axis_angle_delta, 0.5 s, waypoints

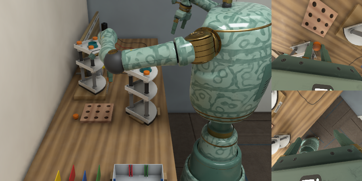R 418 -309 337, 27 0 -96, 0 -100 0, 110. L 524 197 201, 1 0 -100, 75 -66 1, 26. Base. Camera -344 1190 850, 51 -71 -48, -82 -58 -2

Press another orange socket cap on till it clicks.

right position: 0.0 0.0 0.0
left position: -4.6 -10.6 7.9; rotation: 0.02 0.06 -1.00 7.6; gripper: 1.6
base: 0.0 0.0 0.0
